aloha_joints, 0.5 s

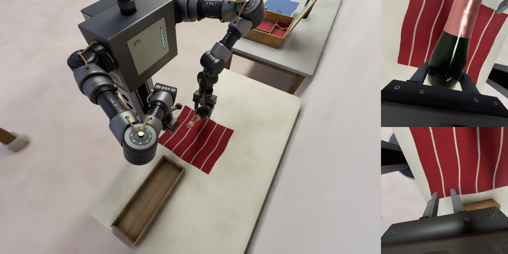R joints 86 20 -105 140 -82 -15 116, 324 -161 94, 0 0 -100, 100 6 0, 29. L joints 106 5 -125 121 -41 -12 118, 413 20 118, 10 -25 -96, -98 -17 -6, 67. Torso joints 762. Base. Camera 693 -446 884, -32 40 -86, 80 60 -2
[1.854, 0.088, -2.189, 2.110, -0.717, -0.214, 2.054, 0.61, 1.506, 0.352, -1.832, 2.450, -1.434, -0.264, 2.024, 0.27, 0.762, 0.000, 0.000, 0.000]

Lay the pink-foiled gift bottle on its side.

[1.814, -0.230, -2.174, 1.681, -1.000, 0.189, 1.961, 0.50, 1.499, 0.352, -1.836, 2.446, -1.434, -0.273, 2.021, 0.27, 0.765, 0.000, 0.000, 0.000]
